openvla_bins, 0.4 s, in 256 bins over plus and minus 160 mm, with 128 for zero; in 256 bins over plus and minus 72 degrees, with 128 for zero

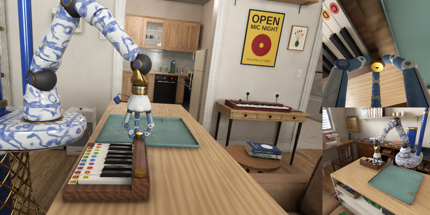R -88 97 780, -8 97 21, 75 -9 66, 32, tips 0 -24 147, 21 12 147, -21 12 147. Base. Camera 1209, 8 -97 -22

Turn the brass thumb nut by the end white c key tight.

128 128 128 135 49 111 58 128 128 128 128 128 128 128 129 129 128 128 128
